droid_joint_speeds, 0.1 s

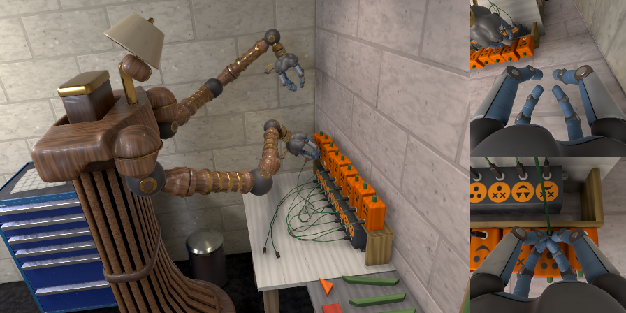R joints -17 66 -66 69 8 -89 29, 811 310 189, 79 -2 -62, 46 69 56, 2, tips 0 -14 177, 16 7 178, 0 7 173, -9 -3 174. L joints 62 93 -54 80 85 -100 -43, 772 535 498, 42 -11 -90, -45 84 -31, 34, tips 0 27 179, 27 0 178, 0 -27 179, -27 0 179. Torso joints 310. Base. Camera 364 -1204 986, 2 90 -44, 99 -7 -10

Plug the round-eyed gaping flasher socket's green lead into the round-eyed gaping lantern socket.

[0.03, 0.04, -0.10, 0.10, 0.07, -0.08, 0.07, 1.00, 0.000, -0.014, 0.010, 0.020, -0.002, 0.016, 0.004, 0.018, 0.013, -0.016, 0.001, 0.016, 0.01, 0.01, 0.02, 0.01, 0.02, -0.01, 0.01, 0.82, 0.000, 0.000, 0.000, 0.000, 0.000, 0.000, 0.000, 0.000, 0.000, 0.000, 0.000, 0.000, -0.010, 0.004, 0.000, -0.01]
